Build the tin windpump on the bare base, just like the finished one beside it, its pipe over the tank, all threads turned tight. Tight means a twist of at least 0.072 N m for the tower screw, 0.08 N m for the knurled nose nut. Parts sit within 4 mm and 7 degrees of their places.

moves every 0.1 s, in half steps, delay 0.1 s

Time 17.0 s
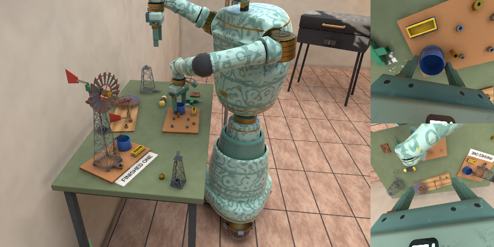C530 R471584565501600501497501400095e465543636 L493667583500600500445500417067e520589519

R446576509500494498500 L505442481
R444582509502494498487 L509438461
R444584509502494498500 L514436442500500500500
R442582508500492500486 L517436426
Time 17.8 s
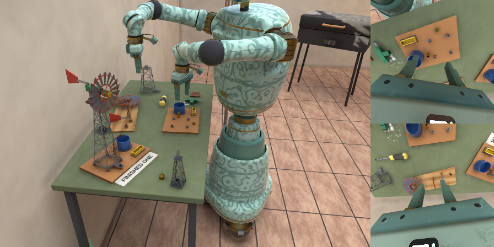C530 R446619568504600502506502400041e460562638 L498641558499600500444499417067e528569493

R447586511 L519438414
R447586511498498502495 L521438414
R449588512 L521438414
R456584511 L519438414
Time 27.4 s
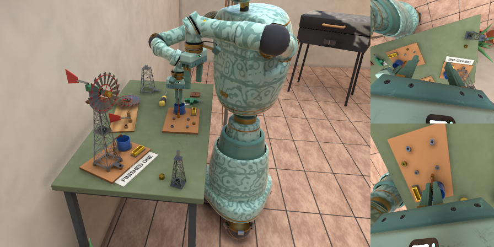C530 R494656568500600492400501507005e463600638 L509606508500600500444500417067e567551463

R501500504
hold
R500500502
R498502500
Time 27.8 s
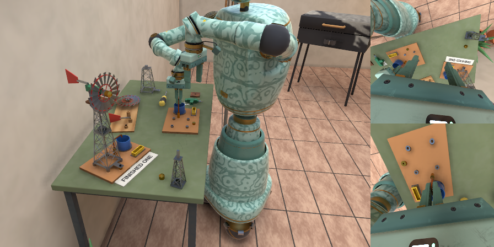C530 R494656569501600492400501507005e463601639 L509606508500600500444500417067e567551463

R498502498
R500500498
R502500498
hold
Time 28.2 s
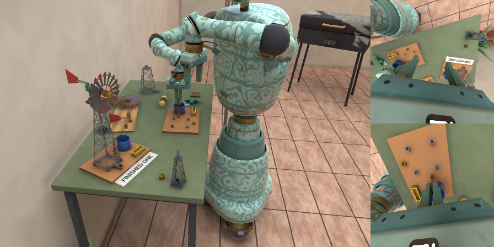C530 R494657568501600492400502507005e463601639 L509606508500600500444500417067e567551463

R502504500
R502506500
R502508500
R502508500
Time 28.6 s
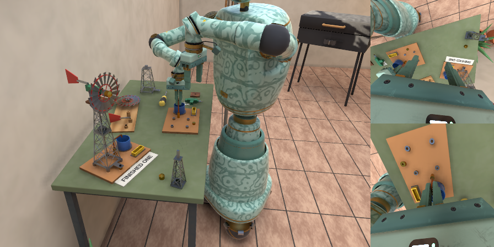C530 R494658568501600492400501507005e463601639 L509606508500600500444500417067e567551463

R502506500
hold
hold
hold
R502504500
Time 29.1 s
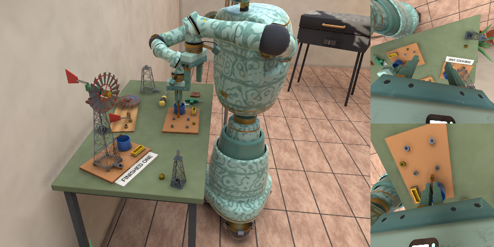C530 R494659568501600492400501507005e463602639 L509606508500600500444500417067e567551463

R502510500
R502518500
R502522502
R502522502
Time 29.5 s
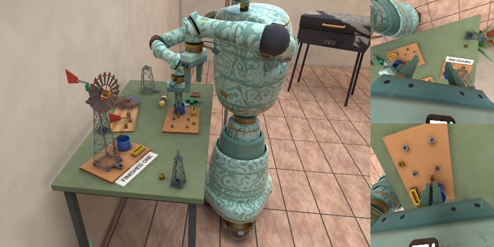C530 R494662568501600492400501507005e464604639 L509606508500600500444500417067e567551463

R502518502
R502514500
R502514502
hold
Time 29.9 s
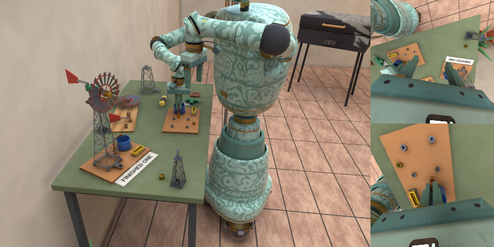C530 R494663568500600491400501507005e464604639 L509605508500600500444500417067e567551463

R502514502
hold
hold
R502514502502500498511
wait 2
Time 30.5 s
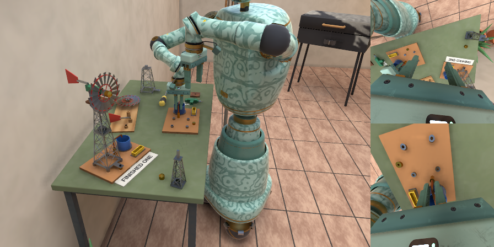C530 R494665569501600492400502507016e464605639 L509606508500600500444500417067e567551463

hold
R502492500
R500486500
R500472502
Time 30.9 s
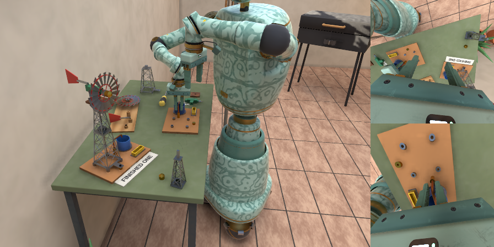C530 R494664568501600492400502507016e464605639 L509605508500600500444500417067e567551463

R499456506
R493446517
R484444534
R470448554502500498504
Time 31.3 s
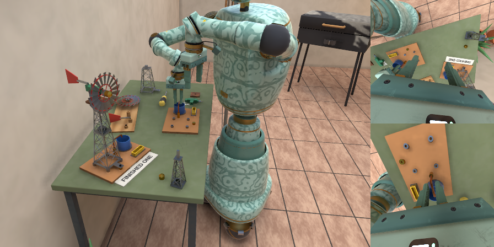C530 R493654572501600492400501507016e462598643 L509606508500600500444500417067e567551463

R459456574504498499500
R452464587505498497503
R450466593505498497500
R447468594504500499503
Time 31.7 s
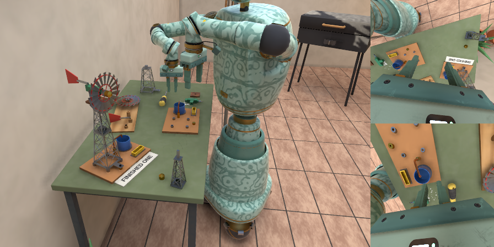C530 R483646589502600495400503506023e464590663 L509606508500600500444500417067e567551463

R447468594504500499500
R447470596506500499503
R447470598
R444472600504502501500
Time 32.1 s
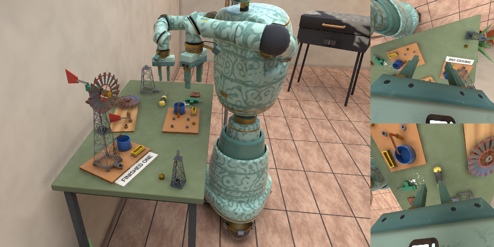C530 R472639609503600497400503506029e474582683 L509606508500600500444500417067e567551463

R444474600504502501500
R445478598504502501505
R443480598504502501500
R443482598504502501500
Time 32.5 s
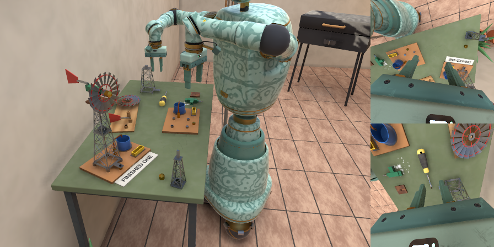C530 R460634629502600499400502507034e487577697 L509606508500600500444500417067e567551463

R440484599504504503500
R441486595504504503500
R444488588504504503500
R455492571
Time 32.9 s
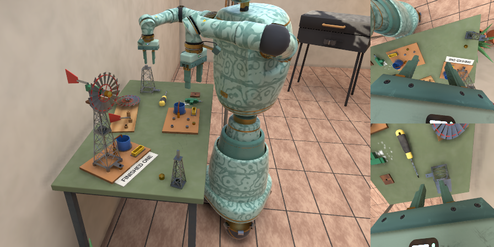C530 R448631648501600500400501510034e495575703 L509605508500600500444500417067e567551463

R469496549502502502500
R483498528
R492498511
R497500504
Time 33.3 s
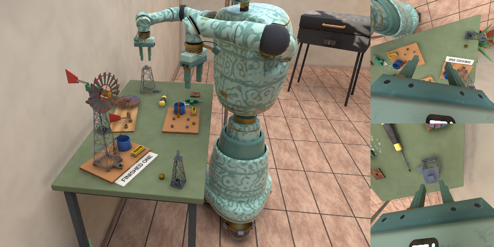C530 R443631655500600500401500510034e497574704 L509605508500600500444500417067e567551463

hold
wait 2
R502502498
R503508494
R503516492498500500500
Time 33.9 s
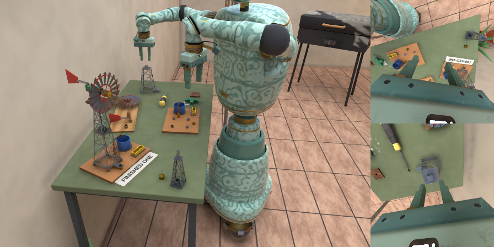C530 R443631655500600500401500511034e497575704 L509605508500600500444500417067e567551463

R504524490
R503530492
R501530494500502502500
R501526496
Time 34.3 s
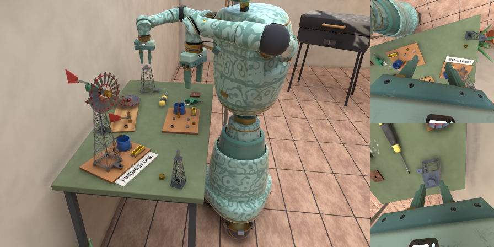C530 R443637653500600499401500511034e496575704 L509606508500600500444500417067e567551463

R502522498
R502516500
R500508502
R500504500
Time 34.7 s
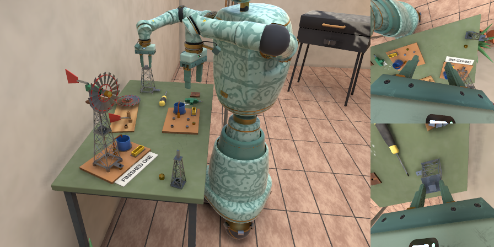C530 R444641653500600499401500512034e496575703 L509605508500600500444500417067e567551463

hold
hold
R500498502500500500466
hold
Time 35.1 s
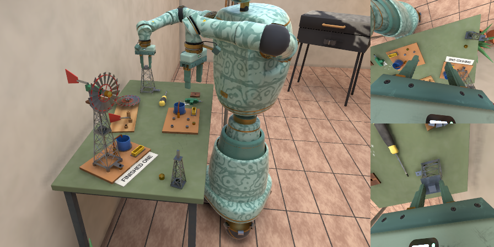C530 R443642653500600499401500511034e496575703 L509606508500600500444500417067e567551463

R502498500
hold
hold
hold
